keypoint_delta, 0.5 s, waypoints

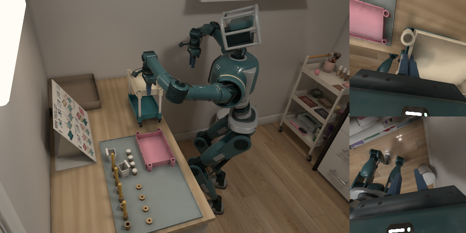R 167 826 1629, -1 100 0, -25 0 97, 34. L -90 825 1266, -1 100 0, -36 0 93, 3. Base. Camera 1049, 4 61 79, 100 -7 0

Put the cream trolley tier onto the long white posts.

R500500500 L501510499501500498498500506 B500500500
